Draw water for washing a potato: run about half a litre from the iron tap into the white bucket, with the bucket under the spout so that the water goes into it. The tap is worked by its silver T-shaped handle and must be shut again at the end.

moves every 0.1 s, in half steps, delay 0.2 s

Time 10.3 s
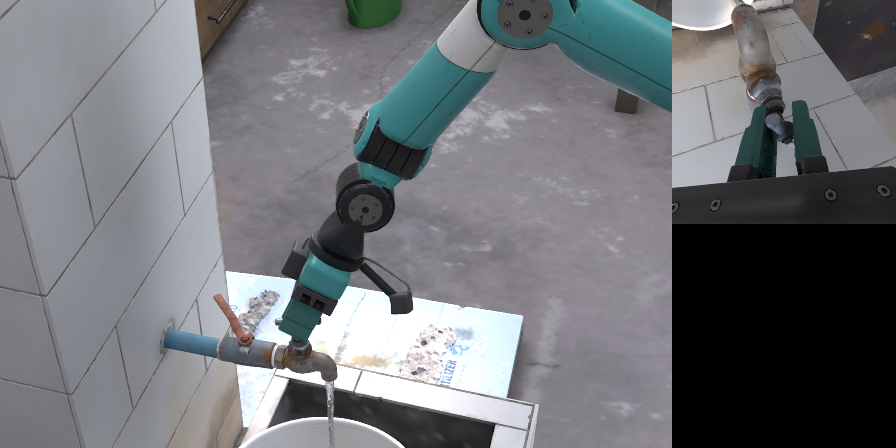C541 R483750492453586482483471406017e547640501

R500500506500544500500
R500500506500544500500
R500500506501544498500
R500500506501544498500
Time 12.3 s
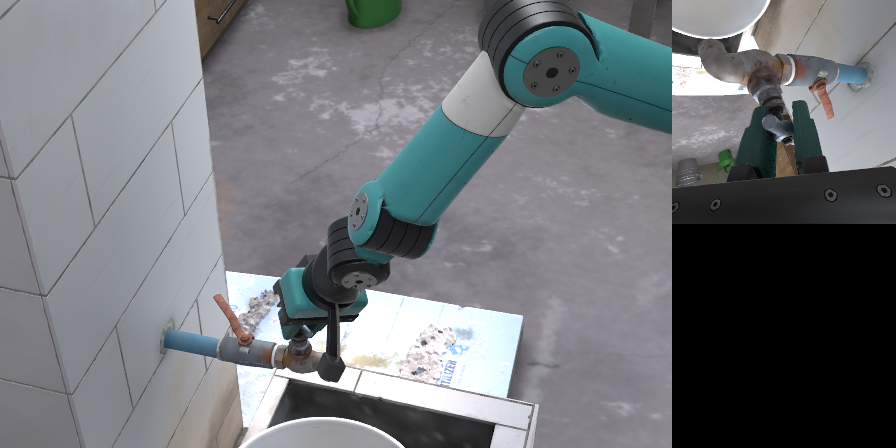C541 R483750494460586530411471465034e546642480

R503492497
R508482494500500500513
R517462486
R524444481500500500517
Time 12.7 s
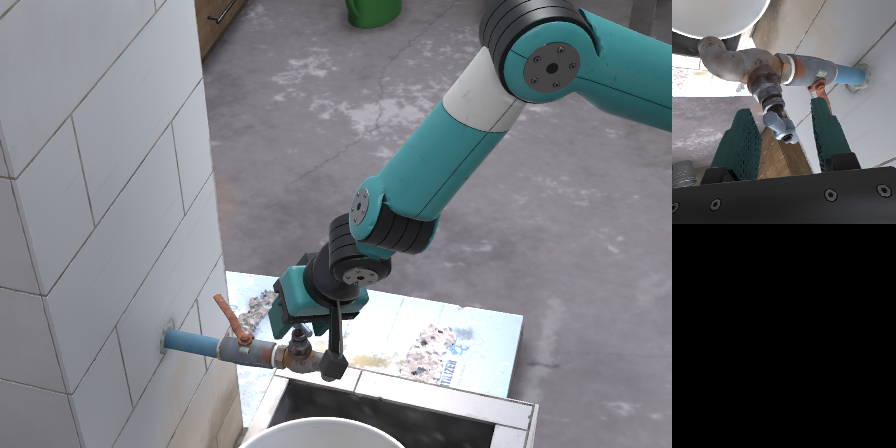C541 R483749494460587529411471464055e547640480

R530428478
R534418476501500498514
R531420477
R527428478500500500505
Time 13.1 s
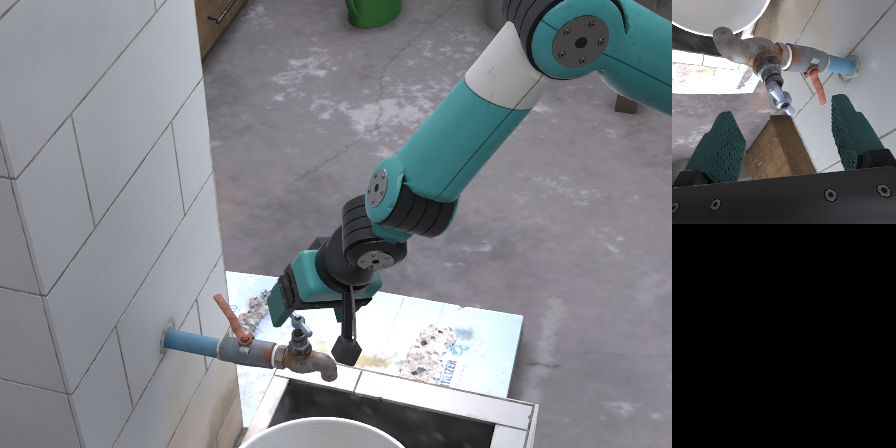C541 R489736490459587529412471464085e556629478

R520446486
R514466491
R504486498
hold
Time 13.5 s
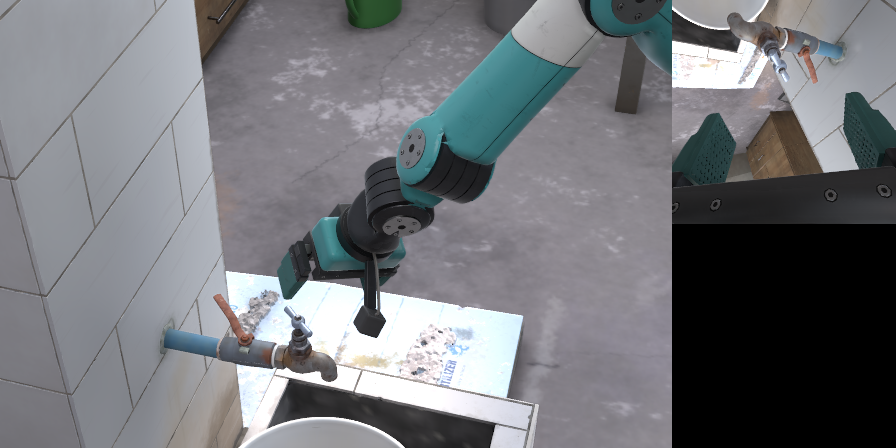C541 R494723486459587529412471464094e564621477

R500500500
hold
hold
hold
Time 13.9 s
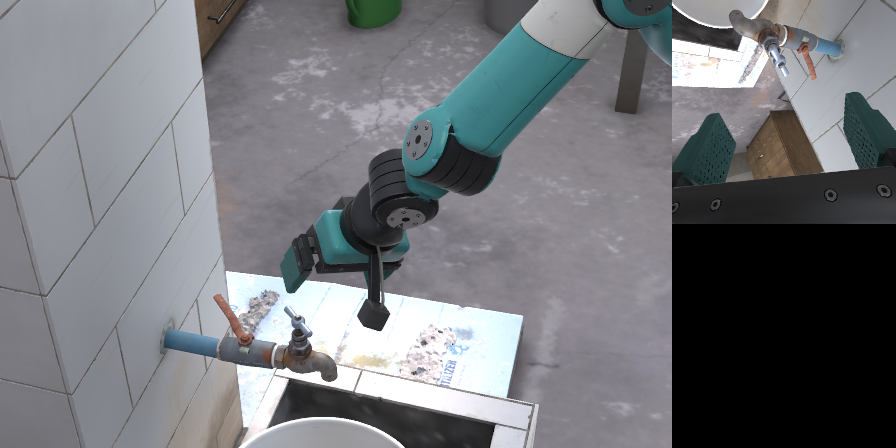C541 R494722486459587529411471464094e564620477

hold
hold
hold
hold
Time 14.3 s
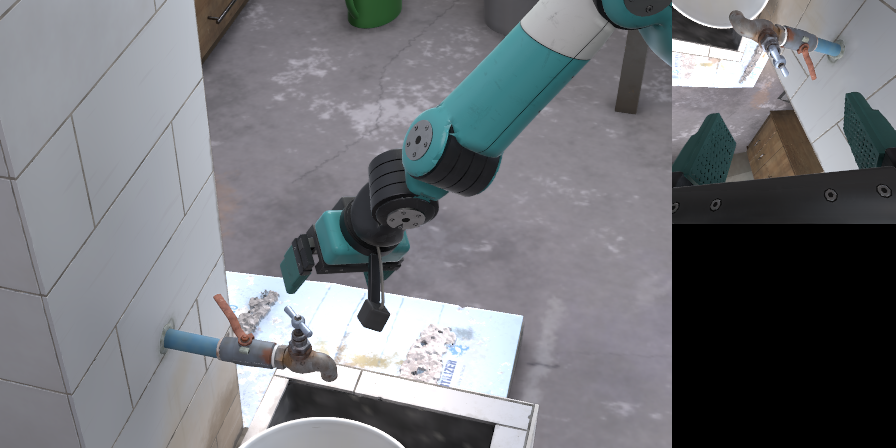C541 R494722486460587529411471464094e564620477

hold
hold
hold
hold
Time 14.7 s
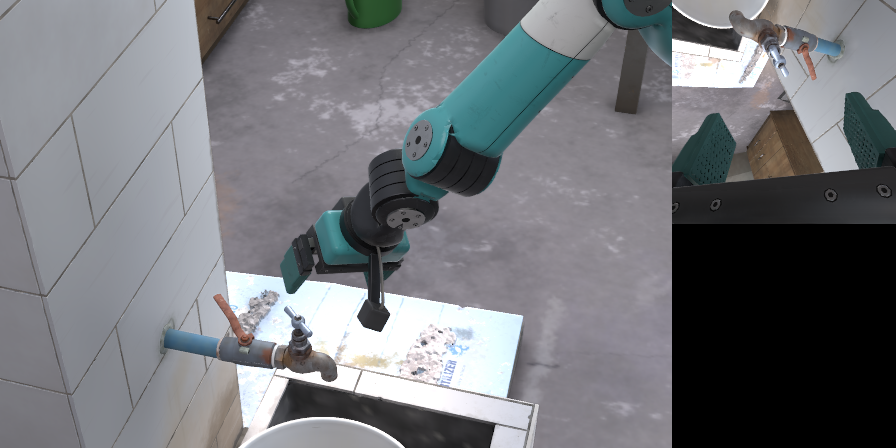C541 R494722486460587529411471464094e564620477

hold
hold
hold
hold
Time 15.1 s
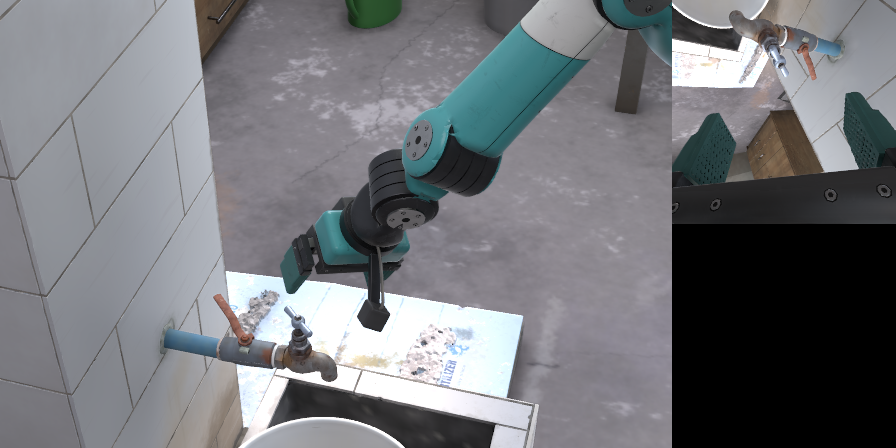C541 R494722486460587529411471464094e564620477

hold
hold
hold
hold
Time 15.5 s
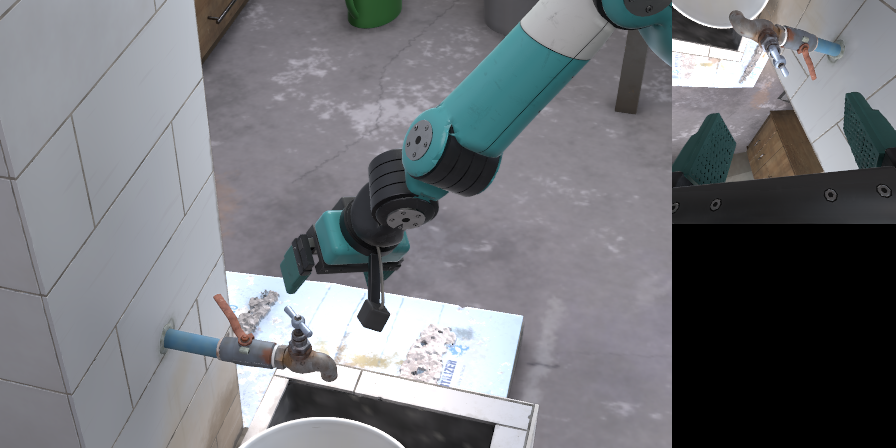C541 R494722486460587529411471464094e564620477

done
